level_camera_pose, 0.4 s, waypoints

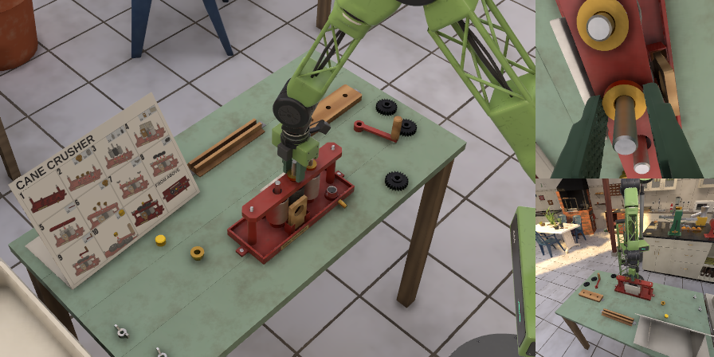R 73 1355 1230, 0 100 0, 71 0 -70, 32. Base. Camera 1499, 0 74 67, 100 -1 0
R518839558500600500571500430032 B500500500

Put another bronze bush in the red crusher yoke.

R518841558500600500571500429022 B500499500
